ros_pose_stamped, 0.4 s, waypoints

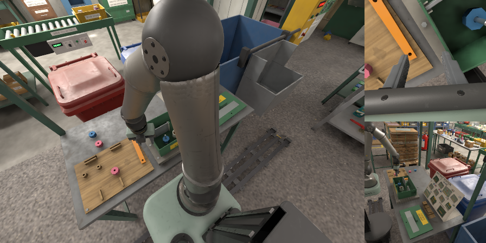R 350 68 129, 1 -1 -100, -45 -89 0, 50. Base. Camera -8 107 722, 48 -34 -80, -58 -82 0
pose: {position: {x: 0.3501, y: 0.0680, z: 0.1286}, orientation: {x: 0.972, y: -0.233, z: 0.005, w: 0.003}}
gripper: {position: 0.0497}
base: {forward: 0.0000, left: 0.0000, turn_left: 0.000}

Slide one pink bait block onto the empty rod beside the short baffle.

pose: {position: {x: 0.3579, y: 0.2049, z: 0.0858}, orientation: {x: 0.959, y: -0.283, z: 0.005, w: -0.003}}
base: {forward: 0.0000, left: 0.0002, turn_left: 0.000}
